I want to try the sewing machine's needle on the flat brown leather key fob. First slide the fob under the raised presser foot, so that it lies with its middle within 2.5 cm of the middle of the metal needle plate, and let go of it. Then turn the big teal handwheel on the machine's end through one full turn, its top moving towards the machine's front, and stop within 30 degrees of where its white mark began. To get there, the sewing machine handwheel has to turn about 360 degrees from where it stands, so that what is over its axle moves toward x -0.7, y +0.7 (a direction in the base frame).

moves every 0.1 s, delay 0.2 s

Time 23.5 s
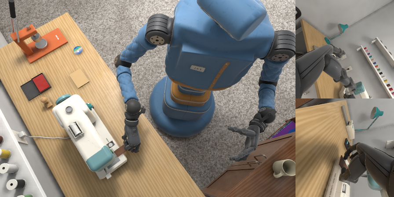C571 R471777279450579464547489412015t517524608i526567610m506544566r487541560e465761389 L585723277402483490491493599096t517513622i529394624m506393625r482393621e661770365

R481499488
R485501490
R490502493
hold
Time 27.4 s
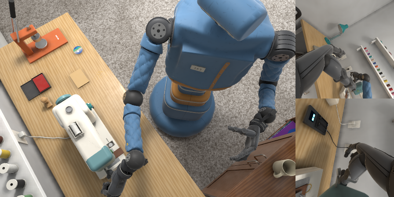C571 R455754238431572507493504400027t517517607i527577609m506544575r487540567e482740331 L585723277402483490491493599096t517513622i529394624m506393625r482393621e661770365

Rt502498501
hold
Rt502497501
R500501503t503494503i500502502
R506490504t503487511i500508509
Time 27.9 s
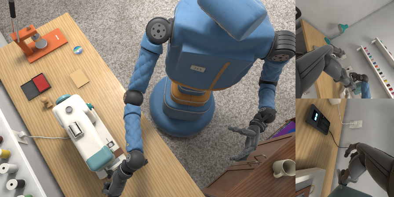C571 R455756238431572507493504400027t516517607i527577609m506544575r487540567e482741332 L585723277402483490491493599096t517513622i529394624m506393625r482393621e661770365

R516477506499500499500t503480515i500510515
R531471512497501496500t503476511i501514511
R544474519495502491500t501483504i501511505
R550484530492504478500t498495501i501509501e508513508
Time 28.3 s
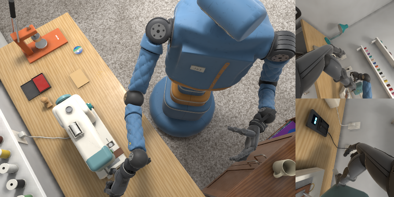C571 R462748240433574507493502400053t519498622i528590624m506544575r487540567e484741331 L585723277402483490491493599096t517513622i529394624m506393625r482393621e661770365

R549494542490506466500t497501501i500506501e500520518
R542499553491507461500e500526525
R535501559494508460500t499501500e500528529
R523500561497510459500i500499500e501527532
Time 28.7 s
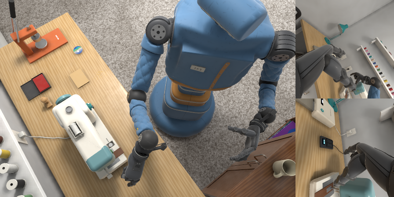C571 R484745257471596499485494401063t517492623i529601625m506544575r487540567e486750338 L585723277402483490491493599096t517513622i529394624m506393625r482393621e661770365

R510500561499513458500e500525535
R497499559501516458500e492521538
R487498557503519460500e484517541
R478497555506522462500e474511546
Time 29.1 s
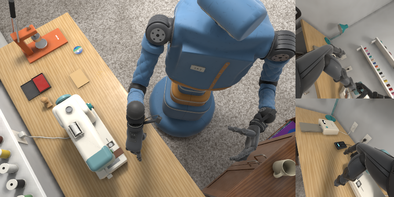C571 R491746282530595495466506406062t517493623i528600625m506544575r487540567e485761354 L585723277402483490491493599096t517513622i529394624m506393625r482393621e661770365

R472496555509523463500e470505551
R468494554512524465500e469500555
R465493554514525466500e470495556
R462492553517526468500e471490557
